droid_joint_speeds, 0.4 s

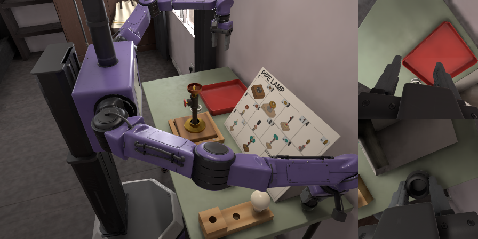R joints 94 41 67 45 -29 -92 -62, 640 -379 823, 1 28 -96, 100 -5 0, 38. L joints 135 58 49 87 77 110 -152, 530 390 992, 0 0 -100, 69 -73 0, 59. Torso joints 665. Base. Camera 210 -781 1545, 6 76 -65, 99 -12 -5

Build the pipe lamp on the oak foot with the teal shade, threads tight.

[0.43, 0.15, 0.02, 0.31, 0.26, -0.75, -0.28, 0.70, 0.00, 0.00, 0.00, 0.00, 0.00, 0.00, 0.00, 0.37, 0.000, 0.000, 0.000, 0.000]
